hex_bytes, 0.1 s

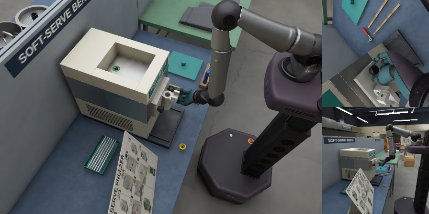R 96 933 719, -94 3 35, 14 94 31, 18, tips 6 24 125, 25 70 125, 6 45 70, -10 42 62, -21 41 56. Base. Camera 1188, 3 83 55, 100 -4 0

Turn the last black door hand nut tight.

800800800800800800F2582781C7F57EA7E47F4800800800800800800800800800800800800
